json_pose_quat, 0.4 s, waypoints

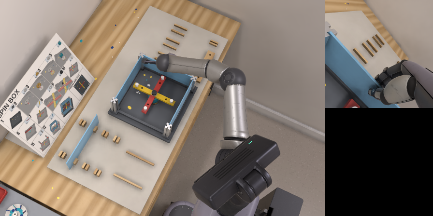R 465 -527 120, 3 6 -100, -1 -100 -6, 0, tips 13 35 104, 17 46 102, 3 47 105, -8 34 56. Base. Camera 194 304 1608, 13 -40 -91, -90 -43 6
{"arm": {"position": [0.465, -0.527, 0.120], "rotation": [0.031, -0.999, 0.005, -0.013], "gripper": 0.000, "thumb": [0.013, 0.035, 0.104], "index": [0.017, 0.046, 0.102], "middle": [0.003, 0.047, 0.105], "ring": [-0.008, 0.034, 0.056]}, "base": [0.000, 0.000, 0.000]}

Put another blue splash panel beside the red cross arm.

{"arm": {"position": [0.465, -0.527, 0.118], "thumb": [0.012, 0.045, 0.099], "index": [0.017, 0.037, 0.098], "middle": [0.003, 0.043, 0.106], "ring": [-0.008, 0.034, 0.055]}}
